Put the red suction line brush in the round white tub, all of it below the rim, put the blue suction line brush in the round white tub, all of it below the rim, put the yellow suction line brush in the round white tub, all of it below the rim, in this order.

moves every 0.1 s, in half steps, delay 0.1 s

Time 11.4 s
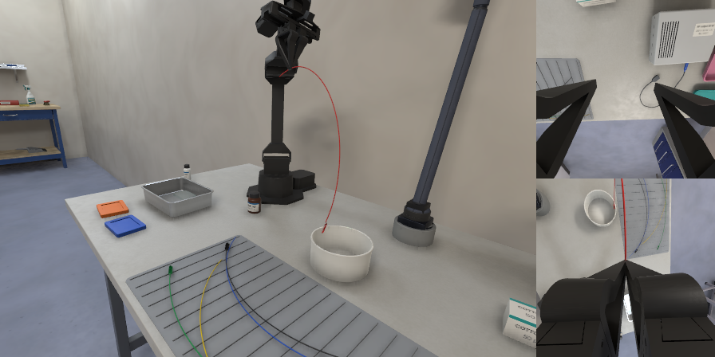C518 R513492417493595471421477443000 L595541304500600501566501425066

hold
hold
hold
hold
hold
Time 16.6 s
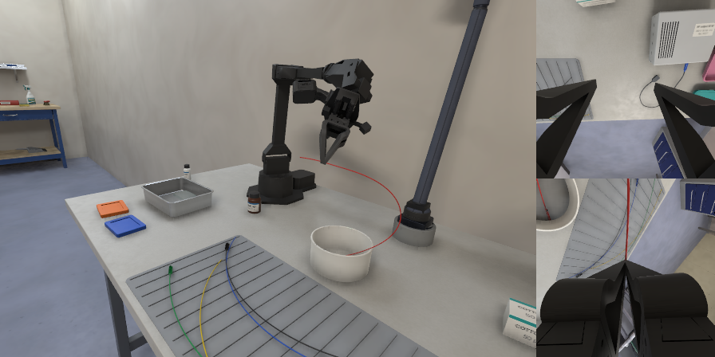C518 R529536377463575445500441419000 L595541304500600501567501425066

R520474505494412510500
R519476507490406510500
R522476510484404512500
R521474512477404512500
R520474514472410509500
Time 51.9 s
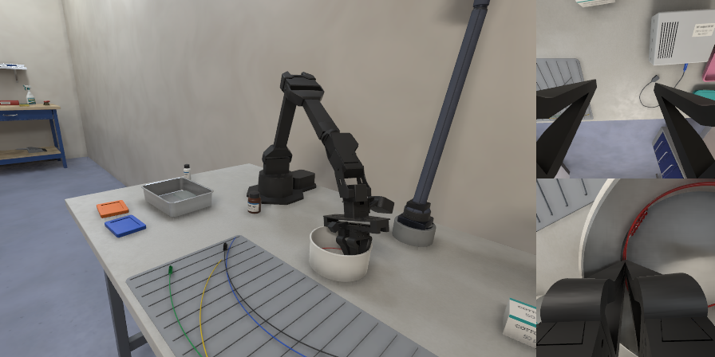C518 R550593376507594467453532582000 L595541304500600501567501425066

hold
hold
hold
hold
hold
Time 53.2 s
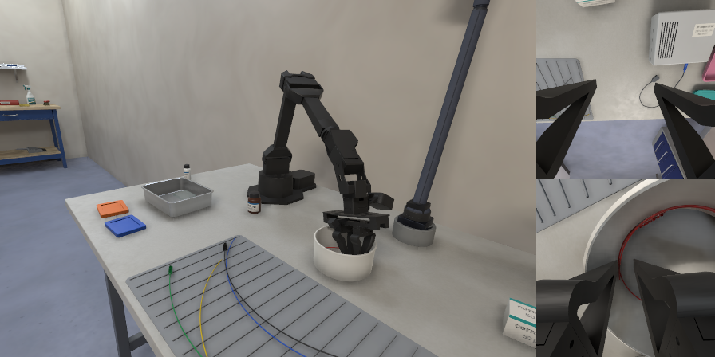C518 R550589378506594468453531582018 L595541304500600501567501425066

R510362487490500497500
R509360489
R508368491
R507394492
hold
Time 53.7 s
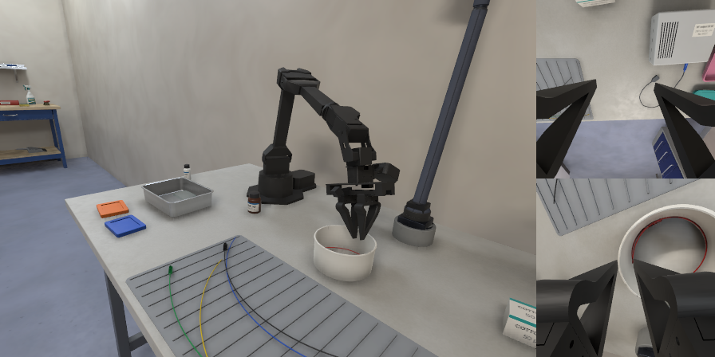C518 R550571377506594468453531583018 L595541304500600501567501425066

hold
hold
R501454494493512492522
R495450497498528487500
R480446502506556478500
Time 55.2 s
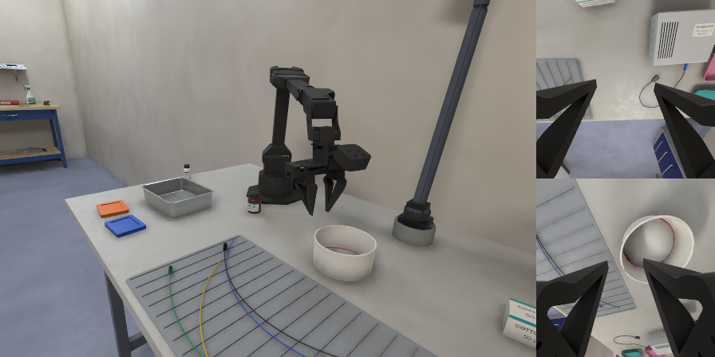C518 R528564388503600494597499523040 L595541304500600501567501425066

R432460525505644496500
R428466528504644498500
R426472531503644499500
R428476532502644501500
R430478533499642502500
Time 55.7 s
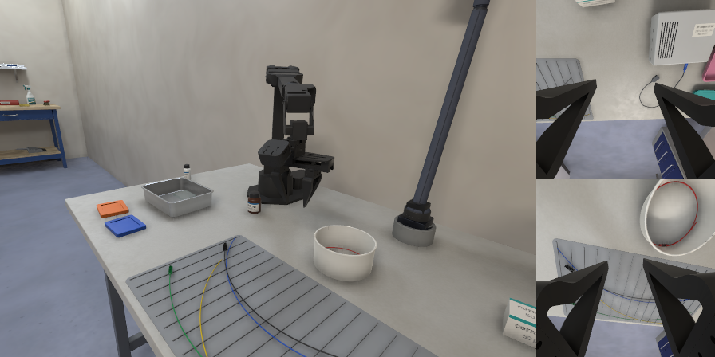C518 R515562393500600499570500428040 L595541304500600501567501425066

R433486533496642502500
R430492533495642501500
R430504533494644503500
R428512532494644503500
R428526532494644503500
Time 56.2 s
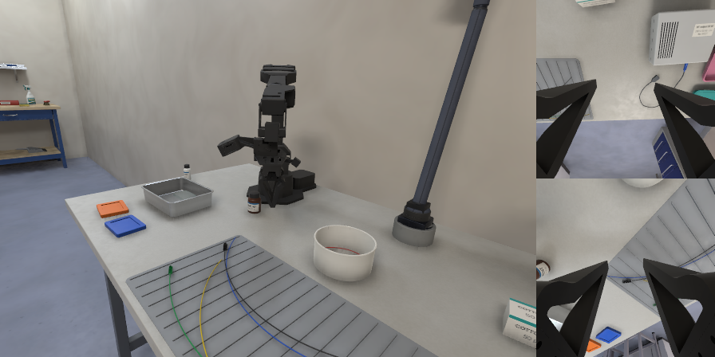C518 R502566400498600502475501403040 L595541304500600501567501425066

R427536530494644503500
R427546530494644503500
R430550529494642503500
R434556526496634502500
R440558523497620501500
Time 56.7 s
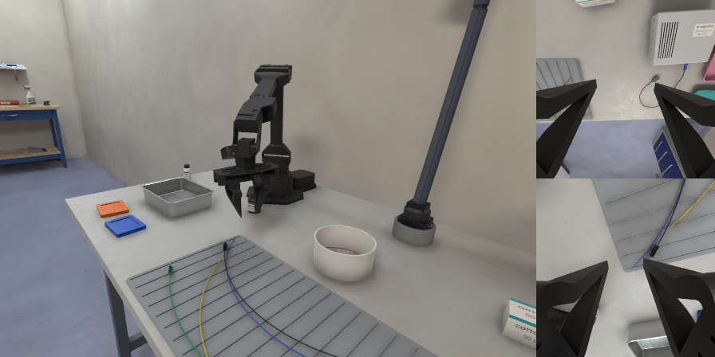C518 R489576406498600502405499470040 L595541304500600501567501425066

R454550520497594501500
R467534513497564501500
R482516508497536501500
hold
hold
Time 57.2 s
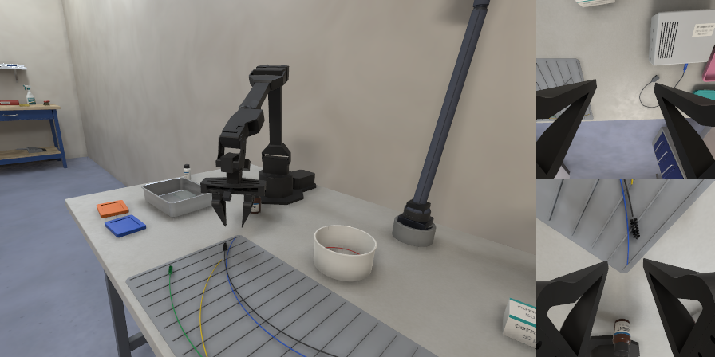C518 R482584409499600502401498514040 L595541304500600501567501425066

hold
R496502495498504499475
R492510493
R487524490498506499500
R485534487497506501500
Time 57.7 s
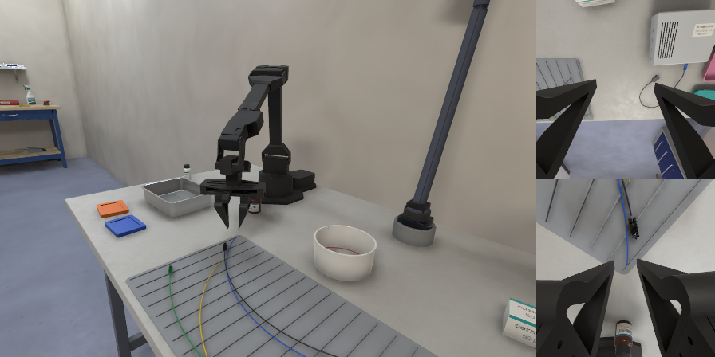C518 R482586409499600503401499515017 L595541304500600501567501425066

R487542486
R491546488
R493542492
R494534494499504502500
R495522497
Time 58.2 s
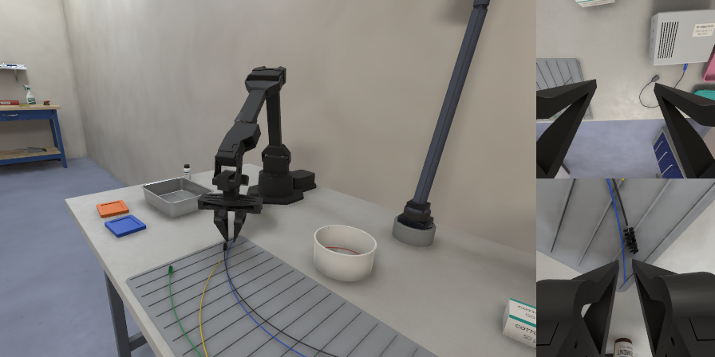C518 R481595407499600502401499517015 L595541304500600501567501425066

R497514498
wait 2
R495504501499500502494
R495496504
R494494506
R487494506499502502500
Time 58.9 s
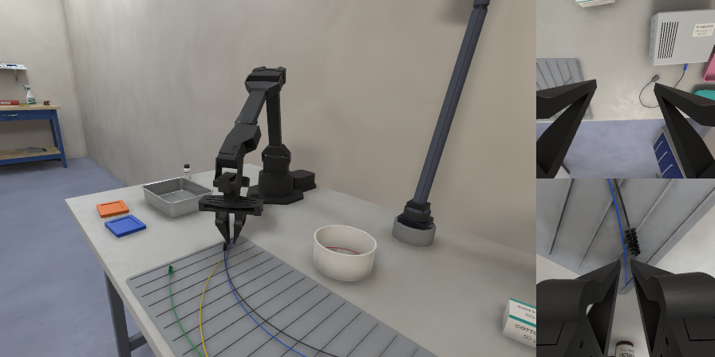C518 R482595407499600502402499517009 L595540304500600501567501425066

hold
hold
R487504506
R487512506
R487514506
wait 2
R486486508
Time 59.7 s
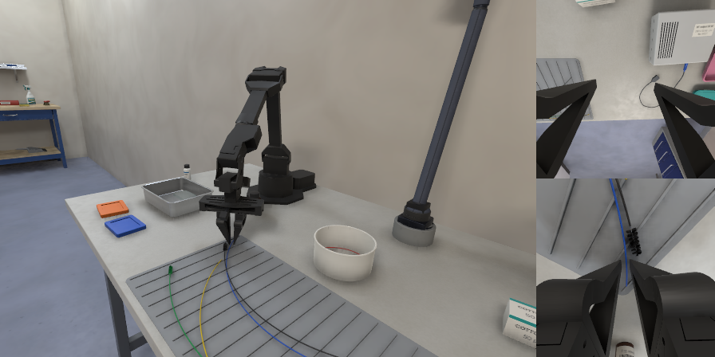C518 R482595407499600501402499517009 L595540304500600501567501425066

R488462509
R486454508
R487454502
R492474491
R493500489
R494516487
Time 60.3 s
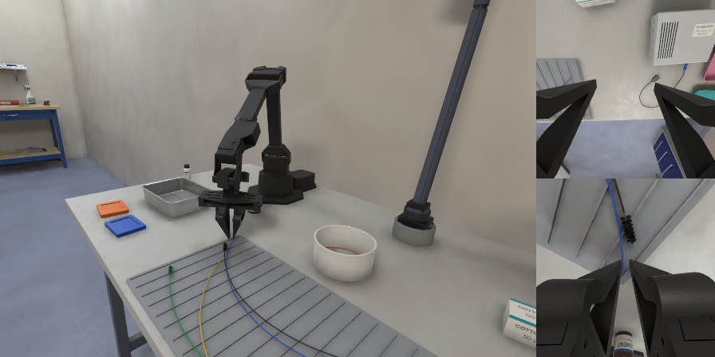C518 R481593409500600505402499518009 L595540304500600501567501425066

R495528493
R495524497
R497512498
hold
hold
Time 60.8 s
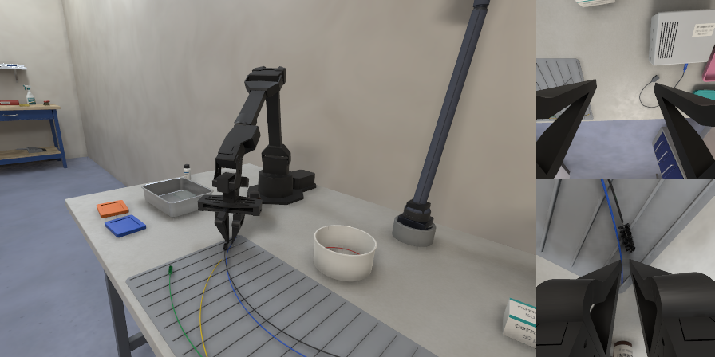C518 R481595408499600502402498518009 L595540304500600501567501425066

hold
hold
hold
hold
R501480494
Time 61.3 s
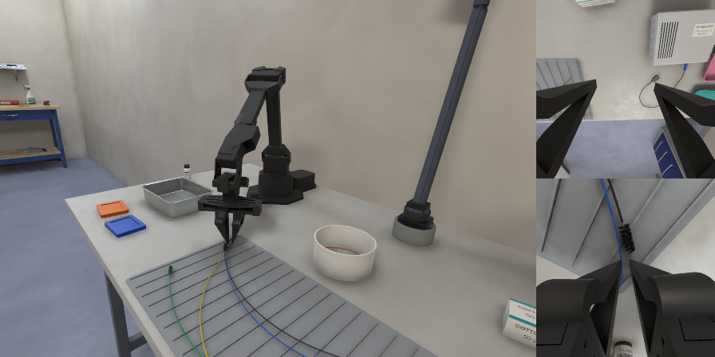C518 R481595408499600502402498518009 L595540304500600501567501425066

R505456491
R505448491
R504450489
R500470484
R498496483
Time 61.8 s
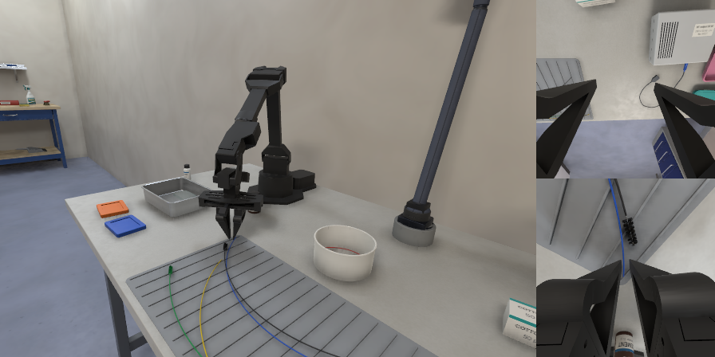C518 R481592409500600505402499518009 L595540304500600501567501425066

R498516483
R500530488
R501528494
hold
hold
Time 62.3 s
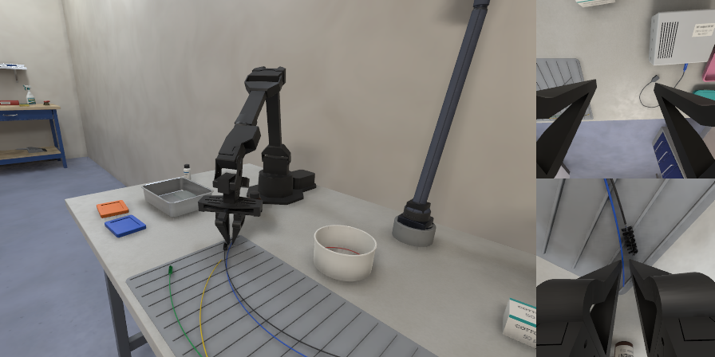C518 R481595408499600503402498518009 L595540304500600501567501425066

R502508497498500499491
R500508496
hold
hold
hold
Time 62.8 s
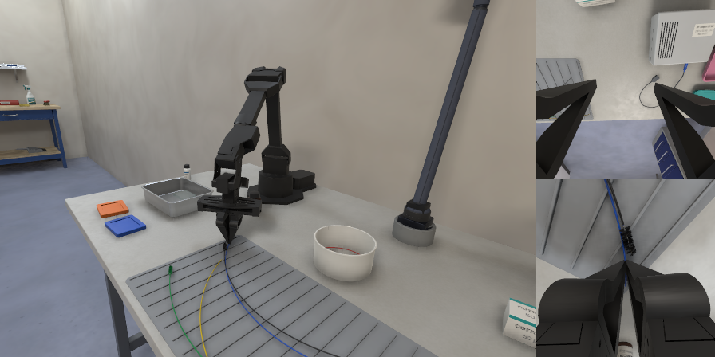C518 R480595408499600502402498519000 L595540304500600501567501425066

hold
R505502496
R505496499
R504480500
R504464505
R510456522497492501500
R515454539495486501500
R516462556495478501500
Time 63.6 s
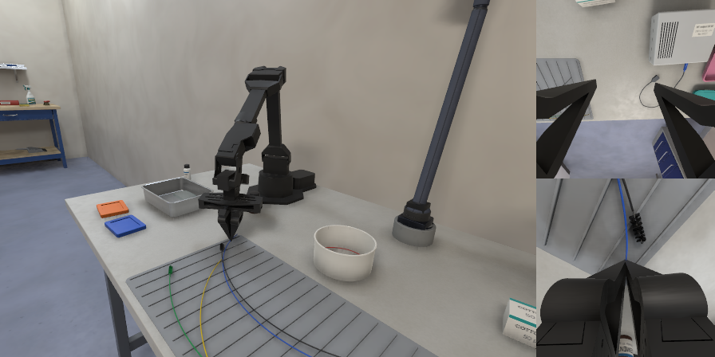C518 R482593411500600504401499516000 L595540304500600501567501425066

R515472566495474501500
R506476570495470501500
R495478573495468501500
R482482571495468501500
R477484563496472502500
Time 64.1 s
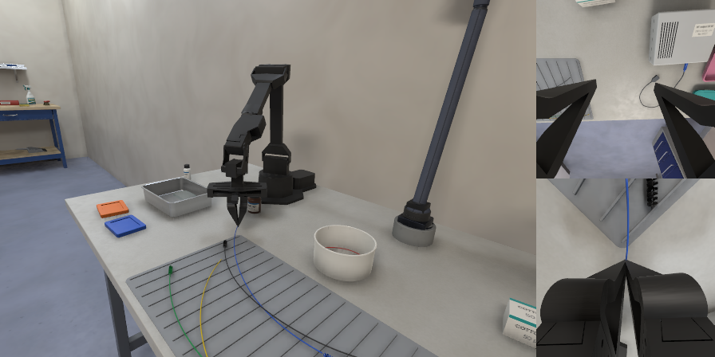C518 R483590426500600503400500494000 L595540304500600501567501425066

R477488547496478502500
R481488533496484502500
hold
R492488507
hold
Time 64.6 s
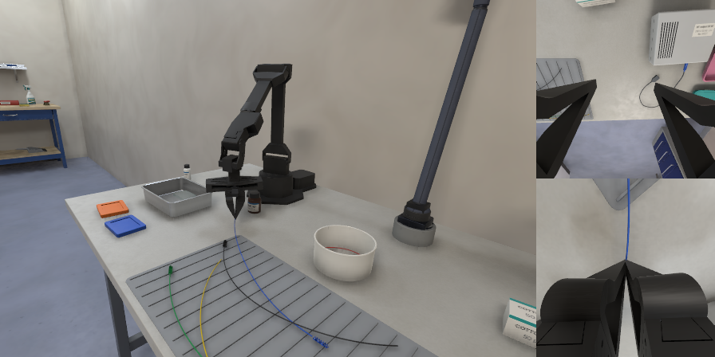C518 R481590433499600504401500483000 L595540304500600501567501425066

hold
hold
R498482496494502503500
R499474495492506502500
R501460494490512501500
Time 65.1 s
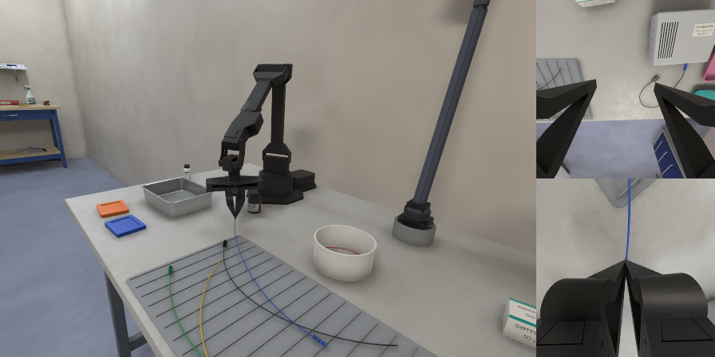C518 R481589433499600503401499484000 L595540304500600501567501425066

R505448491490518501500
R506430485487522502500
R505412475482524503500
R504392461479522504500
R504378449477520503500
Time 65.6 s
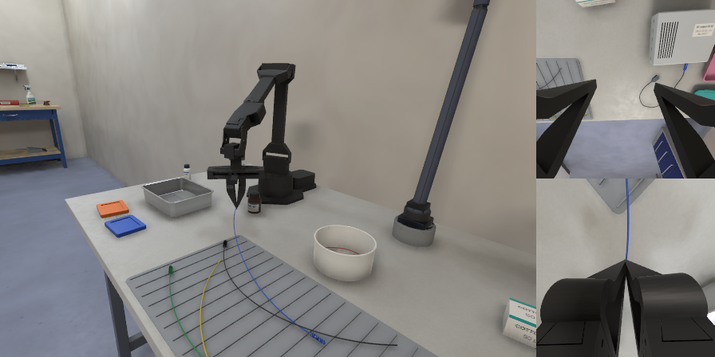C518 R482579432499600497400499498000 L595540304500600501567501425066

R502370437477518503500
R503366430475514504500
R507364423475508504500
R513364417475502504500
R519366412475496504500
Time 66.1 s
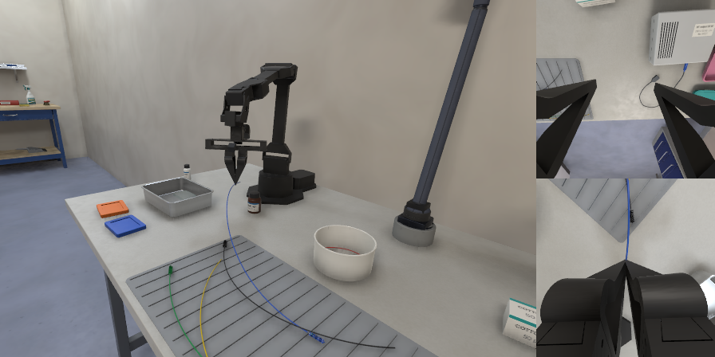C518 R483559421497599487400498507000 L595540304500600501567501425066

R523372409476490502500
R526382407478486501500
R530388409481484501500
R535396412481482501500
R541404413482482499500
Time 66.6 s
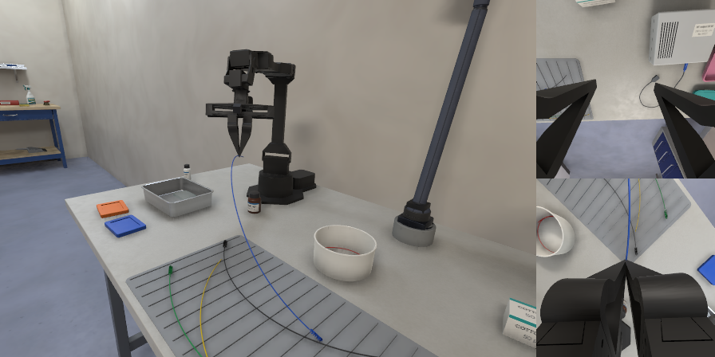C518 R488536403498596474400498500000 L595540304500600501567501425066

R544414417482480499500
R545424422484480500500
R544436431484480500500
R541448441484482500500
R537458452482484499500
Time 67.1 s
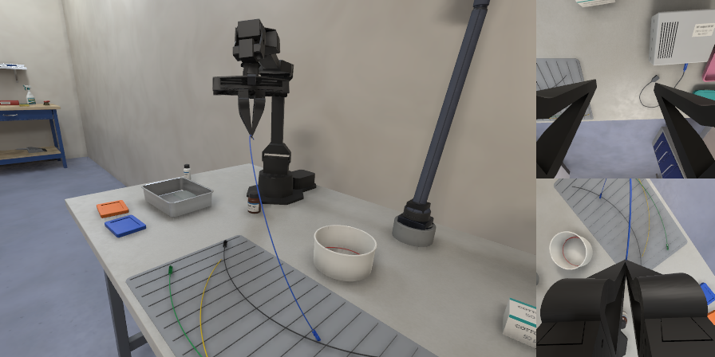C518 R495525389502594466401498488000 L595540304500600501567501425066

R531466462485486498500
R523472472485488498500
R518478480
R512480486491494499500
hold
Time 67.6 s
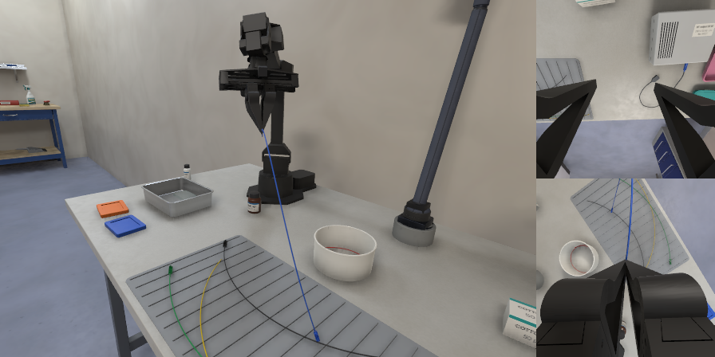C518 R499523384506592461402499482000 L595540304500600501567501425066

R506482494493496500500
hold
hold
hold
R508478502496496502500
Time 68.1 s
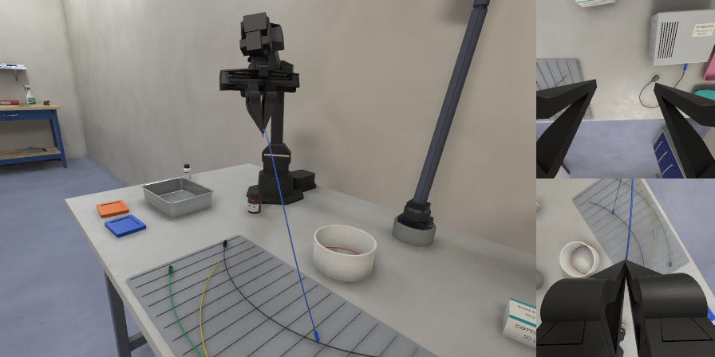C518 R499523383506592461402498481000 L595540304500600501567501425066

R514472508501492505500
R520458518507488508500
R523446525511484513500
R519432534514482520500
R513424545513482526500
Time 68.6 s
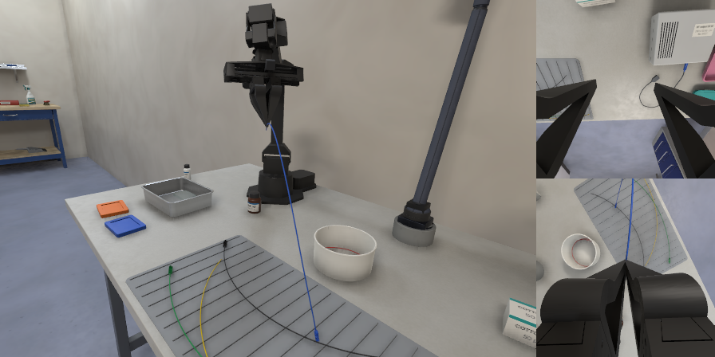C518 R502518387503595468404495474000 L595540304500600501567501425066

R507416552509484528500
R504410558504486530500
R506408561499484530500
R512402567492482530500
R523398571487478527500
